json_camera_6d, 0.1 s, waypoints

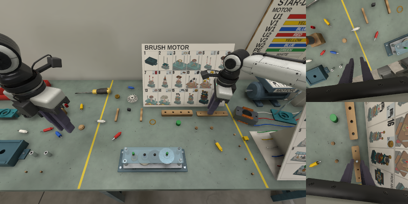R 275 35 628, 0 67 75, 26 -72 64, 22. L -289 83 435, 0 67 74, 97 19 -17, 22. Base. Head 0 48. Camera 530, 0 -67 -74
{"right": {"position": [0.275, 0.035, 0.628], "rotation": [-0.965, -0.197, 0.173, 0.262, -0.719, 0.643], "gripper": 0.022}, "left": {"position": [-0.289, 0.083, 0.435], "rotation": [0.253, -0.717, 0.650, 0.968, 0.188, -0.169], "gripper": 0.022}, "base": [0.000, 0.000, 0.000], "head": [0.000, 0.839]}

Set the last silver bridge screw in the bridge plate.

{"right": {"position": [0.274, 0.043, 0.637], "rotation": [-0.967, -0.187, 0.174, 0.255, -0.724, 0.641], "gripper": 0.022}, "left": {"position": [-0.288, 0.083, 0.435], "rotation": [0.253, -0.709, 0.659, 0.968, 0.191, -0.166], "gripper": 0.022}, "base": [0.000, 0.000, 0.000], "head": [-0.010, 0.834]}
